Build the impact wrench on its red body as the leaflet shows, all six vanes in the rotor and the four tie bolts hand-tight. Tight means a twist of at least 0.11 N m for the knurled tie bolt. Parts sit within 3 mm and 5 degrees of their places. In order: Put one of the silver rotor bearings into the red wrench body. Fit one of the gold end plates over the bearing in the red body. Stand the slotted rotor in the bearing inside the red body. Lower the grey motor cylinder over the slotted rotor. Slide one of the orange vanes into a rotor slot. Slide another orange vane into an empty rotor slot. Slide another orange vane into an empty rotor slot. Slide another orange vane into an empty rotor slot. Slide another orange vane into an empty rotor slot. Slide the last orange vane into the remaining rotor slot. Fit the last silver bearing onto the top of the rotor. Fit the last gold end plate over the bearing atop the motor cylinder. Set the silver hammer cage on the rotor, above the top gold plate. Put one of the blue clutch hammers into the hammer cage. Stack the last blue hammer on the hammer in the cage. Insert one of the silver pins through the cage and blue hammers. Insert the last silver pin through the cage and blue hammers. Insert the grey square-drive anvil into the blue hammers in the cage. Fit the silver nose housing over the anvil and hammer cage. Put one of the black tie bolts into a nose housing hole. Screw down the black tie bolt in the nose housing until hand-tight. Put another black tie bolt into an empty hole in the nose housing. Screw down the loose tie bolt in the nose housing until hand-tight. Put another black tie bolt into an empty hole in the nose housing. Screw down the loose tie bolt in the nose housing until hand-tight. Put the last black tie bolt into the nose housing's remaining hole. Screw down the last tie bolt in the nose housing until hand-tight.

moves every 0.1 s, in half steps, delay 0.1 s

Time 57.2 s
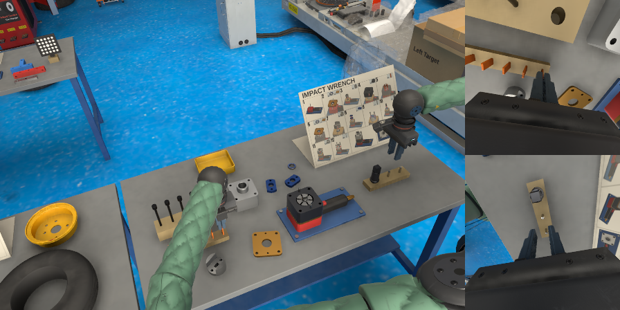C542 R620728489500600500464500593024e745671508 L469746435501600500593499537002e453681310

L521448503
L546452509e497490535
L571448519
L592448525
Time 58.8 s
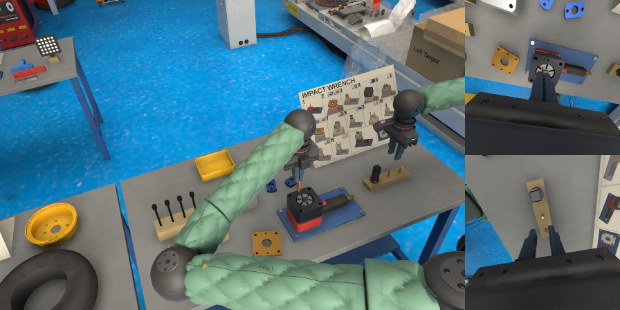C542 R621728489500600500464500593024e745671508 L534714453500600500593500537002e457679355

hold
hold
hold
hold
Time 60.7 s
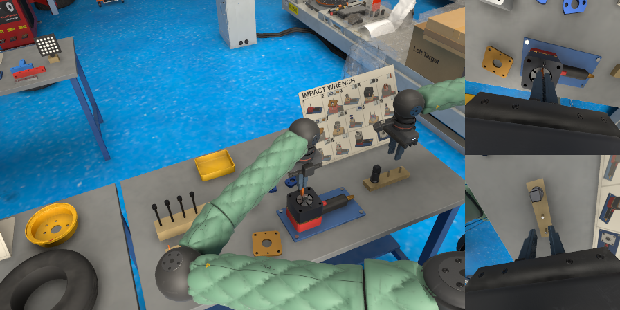C542 R621728489500600500464500593024e745670508 L536723453500600500593500536002e458684356

L499536498
L499532498
L498524496
L501514497
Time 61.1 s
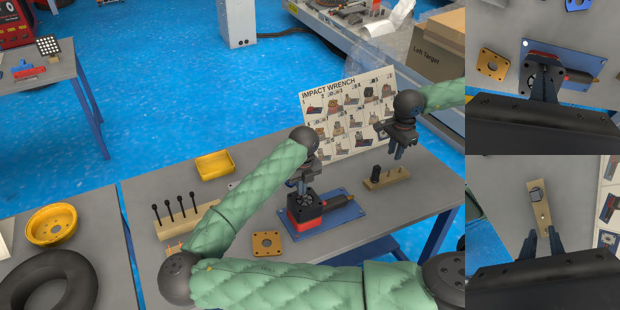C542 R621728489500600500464500593024e745670508 L536730453500600499593500536002e458687355

L501506497
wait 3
L499496498500500500516
hold
hold
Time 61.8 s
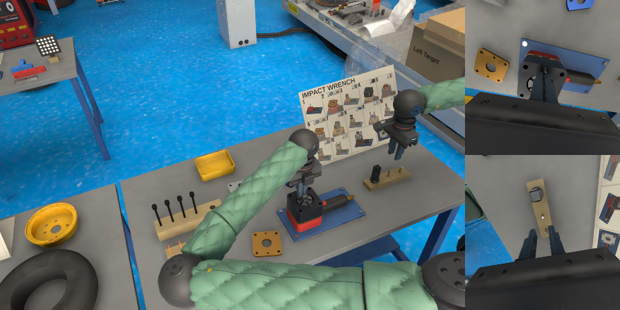C542 R621728489500600500464500593024e745670508 L536732453500600500593500536002e458688355

hold
hold
hold
hold
hold
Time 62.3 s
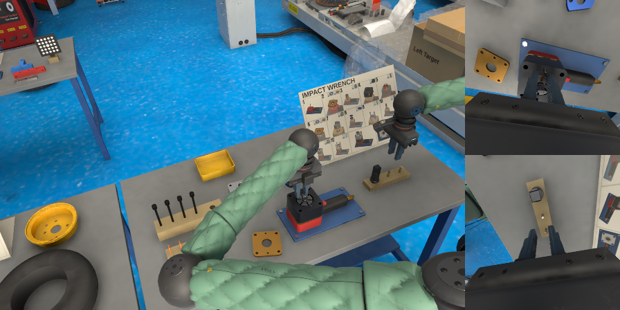C542 R621728489500600500464500593024e745670508 L536732453500600500593500536018e458688355

L498474496
L496452495e497478508
L480446492e490468494
L462456485e488474475
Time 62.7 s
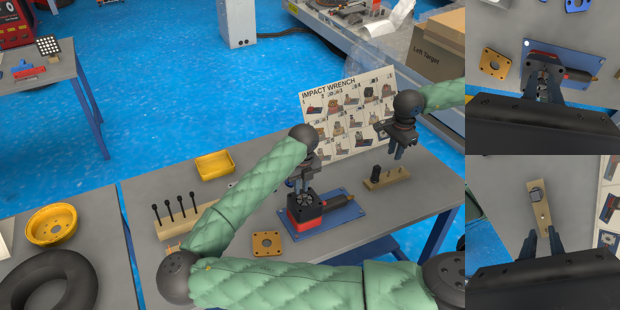C542 R621728489500600500464500593024e745670508 L535726453500600500593500536018e458686355

L433472477
L413488471
L398506467
L395516466
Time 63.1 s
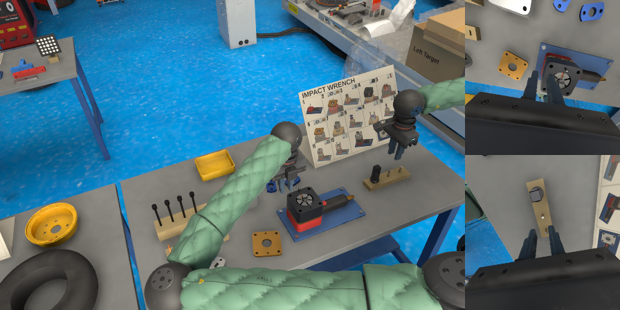C542 R621728489500600500464500593024e745670508 L520721448500600500593500536018e455681344

L398524467
L398528467e493494426
L399532466e496494431
L403532469501500502500e499496443
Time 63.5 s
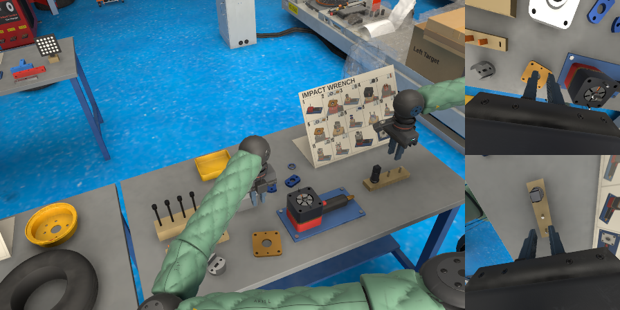C542 R620728489500600500464500593024e745670508 L498727442501600500593500536018e452679326

L400536468e501498446
L400536468
L403538469
L406536470
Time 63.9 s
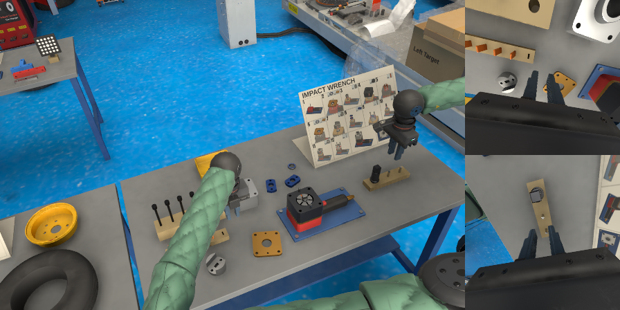C542 R620728489500600500464500593024e745670508 L477735435500600500593500536018e452678312

L422530476
L442520481
L468510489
hold
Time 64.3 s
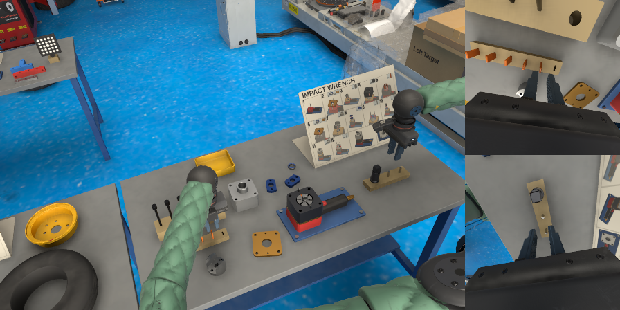C542 R620728489500600500464500593024e745670508 L462742430500600500593500536018e453678305

hold
hold
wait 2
L504496500
hold
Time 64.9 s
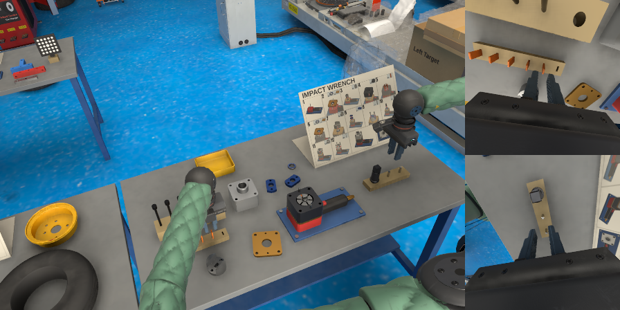C542 R620728489500600500464500593024e745670508 L461742430500600500593500536018e453678304

hold
hold
L502510499
L504524498
L504526498
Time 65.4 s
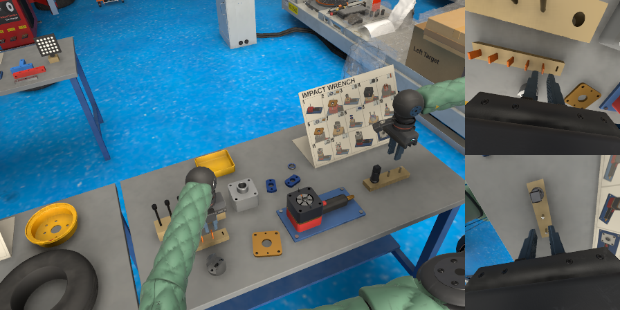C542 R620728489500600500464500593024e745670508 L461743430500600500593500536018e453678304

L502516499
L502506499
hold
hold
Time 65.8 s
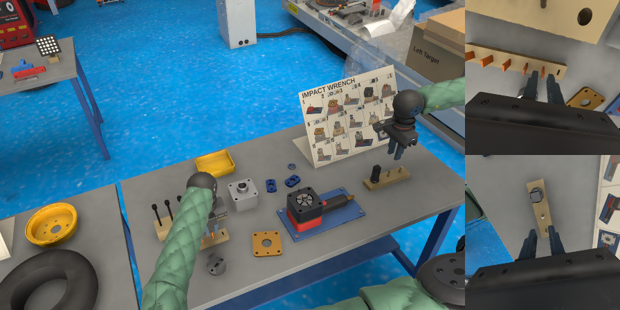C542 R620728489500600500464500593024e745670508 L461747430500600500593500536018e453679304

L502496499500500500482
hold
hold
hold
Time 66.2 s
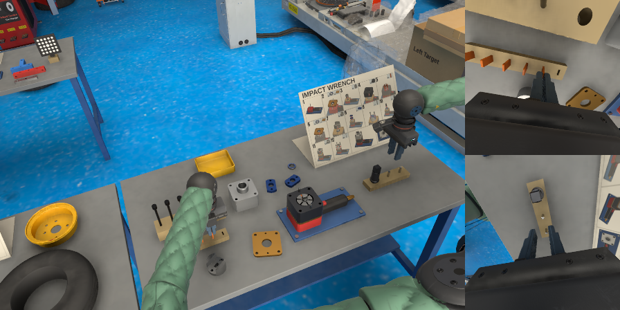C542 R620728489500600500464500593024e745670508 L461747430500600500593500536003e453679304

L504484498e497494512
L504462498
L504446500
L512450501
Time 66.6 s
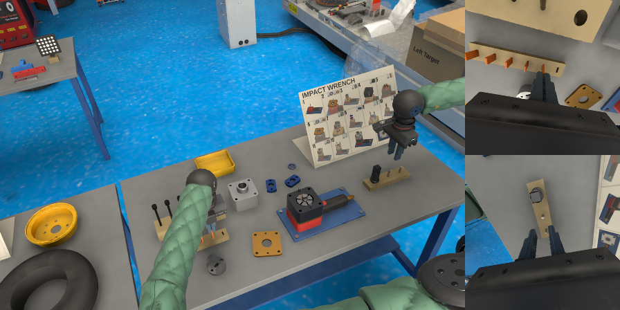C542 R620728489500600500464500593024e745671508 L462742430500600500593500536002e453678304

L531454505
L557454508
L581454512
L597456513
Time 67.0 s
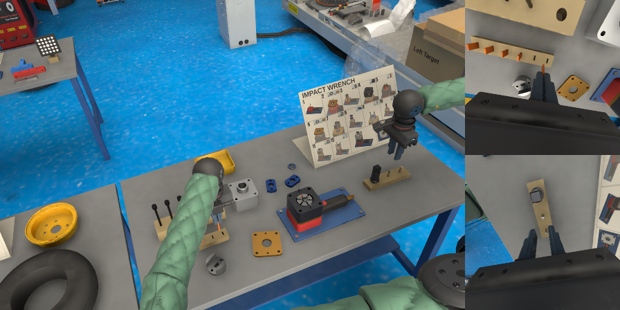C542 R620728489500600500464500593024e745671508 L470733431500600500593500536002e453676306

L603458515e497502553
L607458515e497502557
L607460515e498504565
L607464515e499510567
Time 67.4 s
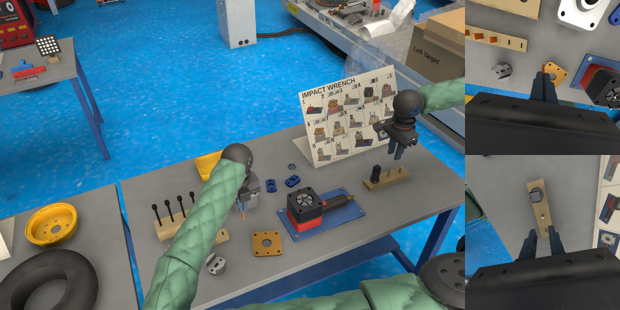C542 R620728489500600500464500593024e745670508 L491725435500600500593500536002e452676313

L608464517e501508575
L607466515
L607468515
L605468516
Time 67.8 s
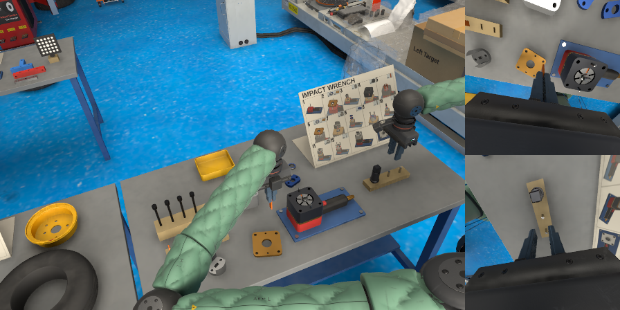C542 R620728489500600500464500593024e745671508 L513718438499600500593501536002e452677327

L605474516
L599482512
L585492510e513510574
L556506506
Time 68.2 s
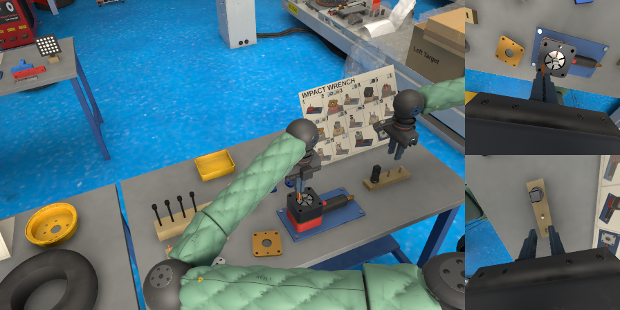C542 R620728489500600500464500593024e745671508 L535714442499600500593501536002e454679345

L532510502
hold
hold
hold
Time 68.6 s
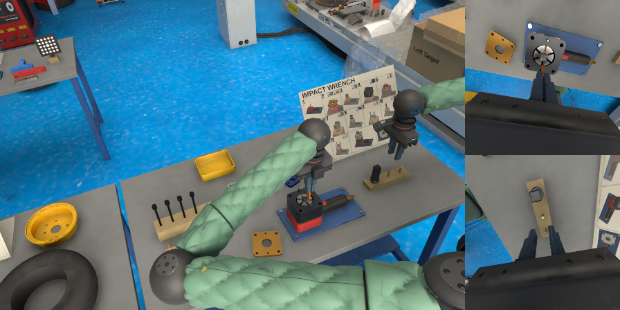C542 R621728489500600500464500593024e745671508 L541715443500600500593500536002e456680352

hold
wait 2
L498500496
L497500495
hold
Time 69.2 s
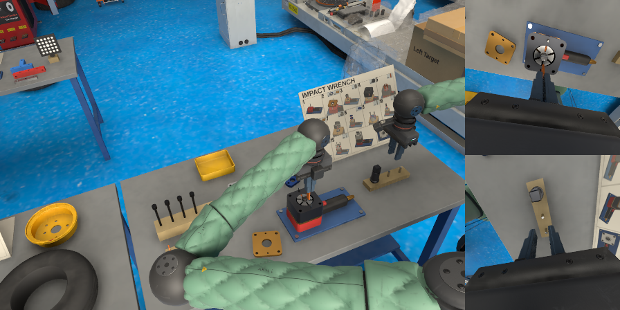C542 R621728489500600500464500593024e745671508 L540716443500600500593500536002e456680352

hold
hold
L500508500
L498518501
L500524500
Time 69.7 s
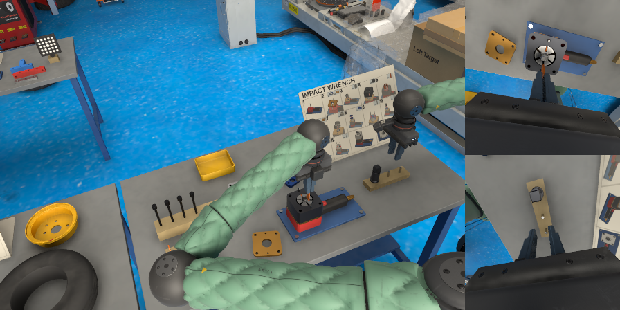C542 R621728489500600500464500593024e745671508 L540716443500600500593500536002e456680351

L499524498
L501518497
L499516498
L499522498
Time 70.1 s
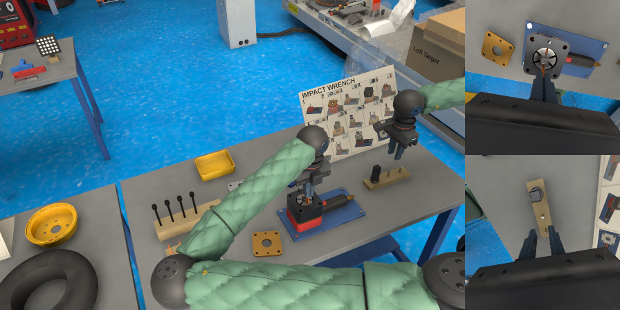C542 R621728489500600500464500593024e745671508 L540722443500600500593500536002e456683351

L501532497
L501534497
L499532498
L499524498
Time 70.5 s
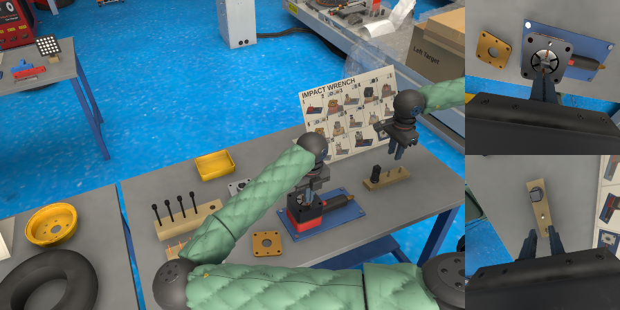C542 R621728489500600500464500593024e745671508 L540728443500600500593500536002e457686350

L499514498
L501504497
hold
hold
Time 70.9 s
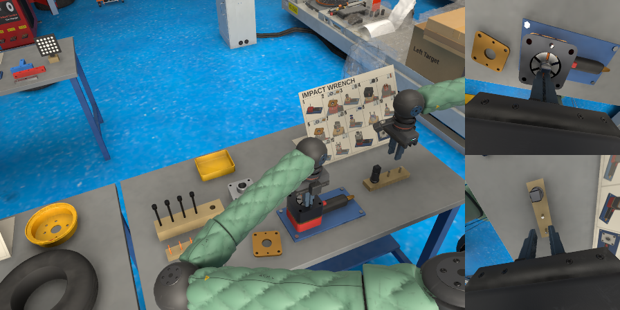C542 R621728489500600500464500593024e745671508 L540732443500600500593500536002e457688349

hold
L499498498500500500516
hold
hold
hold
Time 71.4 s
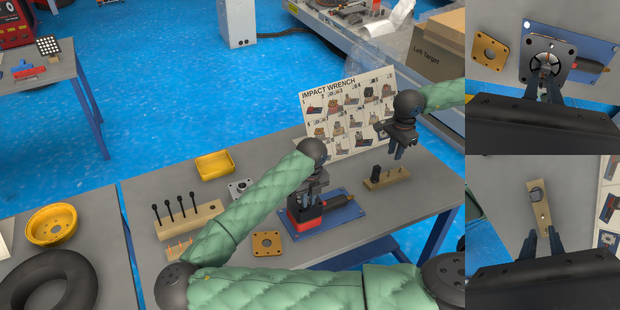C542 R621728489500600500464500593024e745671508 L540732443500600500593500536018e457688349

hold
hold
hold
L499474498
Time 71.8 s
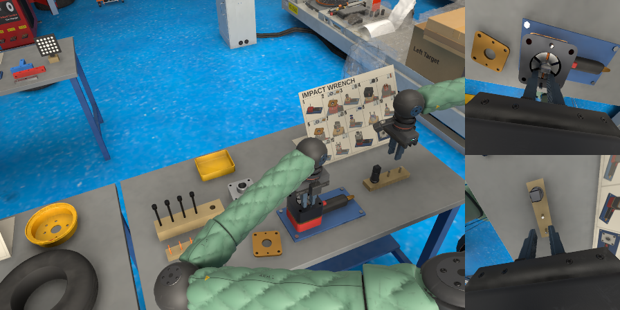C542 R621728489500600500464500593024e745671508 L540732443500600500593500536018e457688349

L496452495e496474506
L480446494
L460456490
L434472487
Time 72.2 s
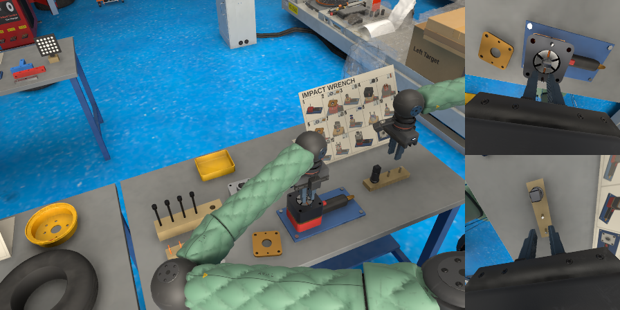C542 R621728489500600500464500593024e745670508 L538725442500600500593500536018e456683348

L410486484
L396502482
L395512480
L393518481
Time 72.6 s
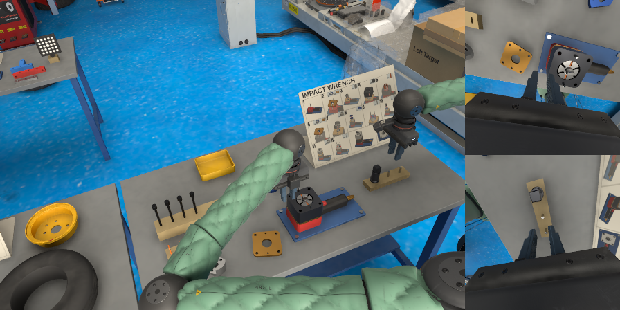C542 R621728489500600500464500593024e745670508 L521721440500600500593500536018e453680335

L398520482e495488438
L396524483
L398526482
L398528482
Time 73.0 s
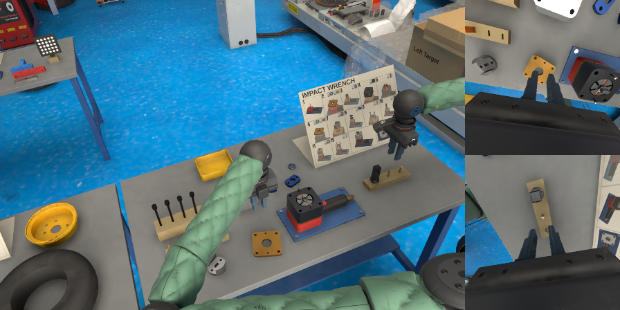C542 R620728489500600500464500593024e745671508 L498727436500600500593500536018e452677319

L400530482
L398532482
L399532484
L401532483e502498481
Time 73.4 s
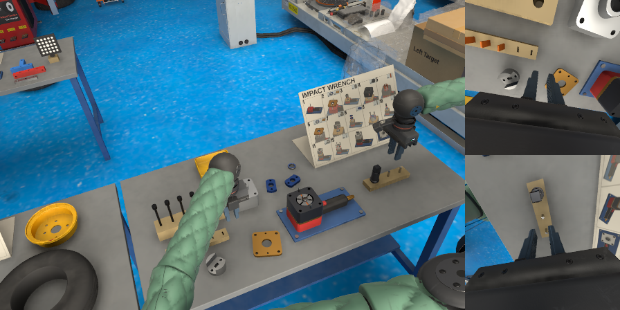C542 R620728489500600500464500593024e745671508 L477733433500600500593500536018e452677309

L405530483e502500486
L420524485e501500493
L439518489
L466508494
